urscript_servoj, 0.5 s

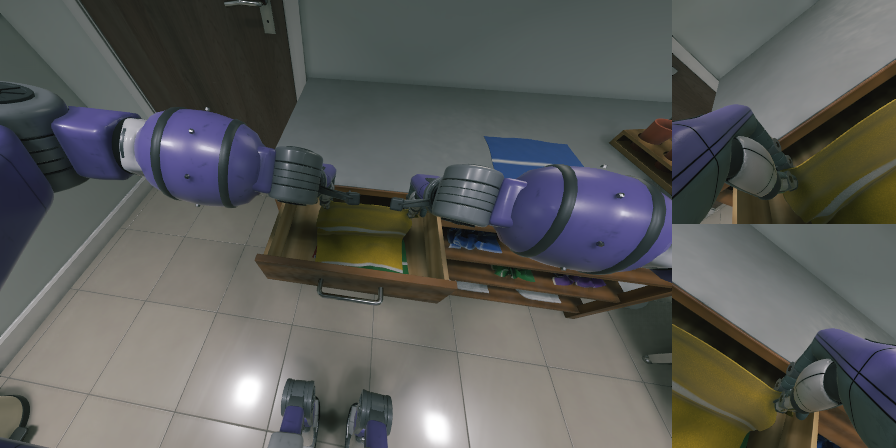R joints 100 47 -88 123 30 -78 82, 507 -117 814, 5 0 -100, 100 -1 5, 0, tips 12 45 125, 23 50 126, 3 52 127, -13 47 122. L joints 114 40 -105 120 33 -75 93, 509 80 815, 6 0 -100, -100 1 -6, 0, tips 17 -41 125, 22 -51 126, 6 -46 125, -13 -47 122. Torso joints 357. Base. Head 8 56. Camera 177 10 1224, 55 8 -83, 14 -99 0
servoj([1.7404, 0.8234, -1.5440, 2.1391, 0.5217, -1.3631, 1.4350]) # right
rq_move(255) # right
set_thumb([0.012, 0.045, 0.125]) # right
set_index([0.023, 0.050, 0.126]) # right
set_middle([0.003, 0.052, 0.127]) # right
set_ring([-0.013, 0.047, 0.122]) # right
servoj([1.9898, 0.6899, -1.8259, 2.1001, 0.5810, -1.3076, 1.6293]) # left
rq_move(255) # left
set_thumb([0.017, -0.041, 0.125]) # left
set_index([0.022, -0.051, 0.126]) # left
set_middle([0.006, -0.046, 0.125]) # left
set_ring([-0.013, -0.047, 0.122]) # left
set_torso([0.357])
set_base([0.000, 0.000, 0.0000])
set_head([0.1401, 0.9776])

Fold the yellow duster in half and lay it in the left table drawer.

servoj([1.7072, 0.7857, -1.5861, 2.0236, 0.4221, -1.2697, 1.4483]) # right
set_thumb([0.020, 0.080, 0.107]) # right
set_index([0.018, 0.028, 0.115]) # right
set_middle([0.005, 0.038, 0.120]) # right
servoj([1.9300, 0.6513, -1.8435, 1.9793, 0.4908, -1.2384, 1.6357]) # left
set_thumb([0.019, -0.073, 0.108]) # left
set_index([0.019, -0.029, 0.116]) # left
set_middle([0.005, -0.037, 0.120]) # left
set_ring([-0.013, -0.048, 0.122]) # left
set_torso([0.358])
set_head([0.1391, 0.9757])
